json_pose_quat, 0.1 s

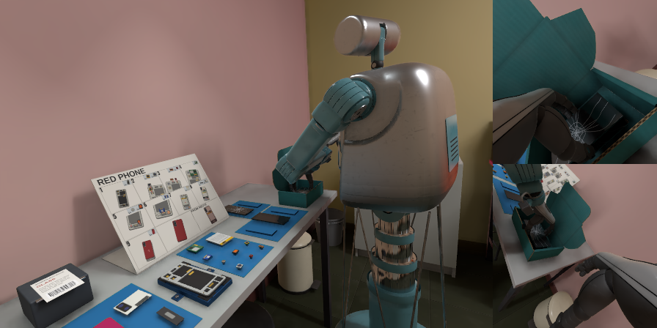R 390 -328 153, 0 0 -100, 81 59 0, 96, tips 15 -12 123, 21 106 124, 4 106 125. L 418 -65 38, 1 1 -100, -98 -18 -2, 63, tips 15 -7 124, 21 -85 125, 4 -85 125. Base. Camera -271 951 433, 71 -68 -19, -70 -70 -9
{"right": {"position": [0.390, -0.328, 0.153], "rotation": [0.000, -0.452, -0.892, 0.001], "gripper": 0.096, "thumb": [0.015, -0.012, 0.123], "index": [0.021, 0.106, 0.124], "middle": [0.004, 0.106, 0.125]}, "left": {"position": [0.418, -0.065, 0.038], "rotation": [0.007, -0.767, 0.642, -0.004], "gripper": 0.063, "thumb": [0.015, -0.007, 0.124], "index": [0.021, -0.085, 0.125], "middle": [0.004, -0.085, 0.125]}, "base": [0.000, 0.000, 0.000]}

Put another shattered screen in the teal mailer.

{"left": {"position": [0.418, -0.065, 0.024], "rotation": [0.006, -0.767, 0.642, -0.005], "gripper": 0.048, "thumb": [0.016, -0.026, 0.123], "index": [0.021, -0.072, 0.124], "middle": [0.004, -0.078, 0.124]}}
